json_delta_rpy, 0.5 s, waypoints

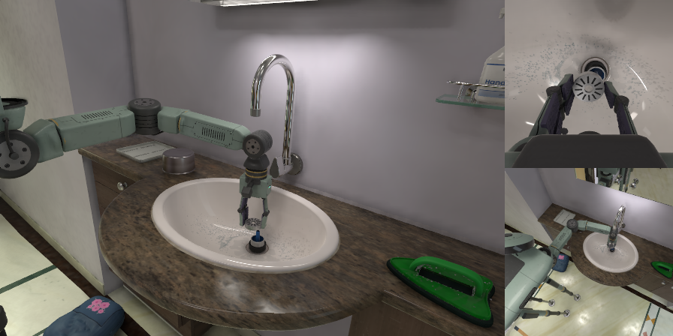R 720 -337 776, -1 1 -100, 32 -95 -1, 51. Base. Camera 66 -848 1269, 73 58 -36, 64 -77 4

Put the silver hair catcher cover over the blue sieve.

{"arm": {"position": {"x": 7.2, "y": -13.3, "z": -20.2}, "rotation": {"roll": -0.1, "pitch": -0.1, "yaw": -0.3}, "grip": 0.36}, "base": {"forward": 0.0, "left": 0.1, "turn_left": 0.0}}
